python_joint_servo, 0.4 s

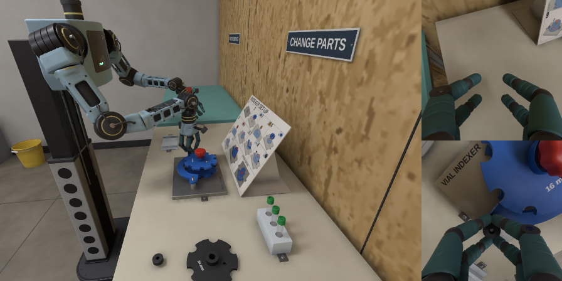R joints 20 12 -32 90 21 -101 162, 448 -123 922, 0 0 -100, -64 -77 0, 0, tips 19 -7 130, 19 7 130, -19 8 131, -19 -5 130. L joints 4 46 -23 105 -140 47 -85, 522 249 960, 60 -26 -76, -39 -92 0, 31, tips 19 24 131, 19 -23 131, -19 -24 131, -19 23 131. Torso joints 871. Base. Camera 436 -978 1378, 11 89 -44, 99 -13 -1
right.servo_j([0.345, 0.206, -0.562, 1.574, 0.361, -1.758, 2.829])
right.gripper.move(0.000)
right.move_thumb(0.019, -0.007, 0.130)
right.move_index(0.019, 0.007, 0.130)
right.move_middle(-0.019, 0.008, 0.131)
right.move_ring(-0.019, -0.005, 0.130)
left.servo_j([0.067, 0.795, -0.408, 1.824, -2.447, 0.827, -1.485])
left.gripper.move(0.031)
left.move_thumb(0.019, 0.024, 0.131)
left.move_index(0.019, -0.023, 0.131)
left.move_middle(-0.019, -0.024, 0.131)
left.move_ring(-0.019, 0.023, 0.131)
torso.move(0.871)
base.move(0.000, 0.000, 0.000)

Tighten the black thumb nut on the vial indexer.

right.servo_j([0.346, 0.205, -0.565, 1.573, 0.361, -1.756, 2.824])
right.gripper.move(0.015)
right.move_thumb(0.019, -0.015, 0.131)
right.move_index(0.019, 0.016, 0.131)
right.move_middle(-0.019, 0.015, 0.131)
right.move_ring(-0.019, -0.015, 0.131)
left.servo_j([0.066, 0.796, -0.408, 1.826, -2.447, 0.827, -1.484])
left.move_thumb(0.019, 0.023, 0.131)
left.move_index(0.019, -0.023, 0.132)
left.move_middle(-0.019, -0.023, 0.131)
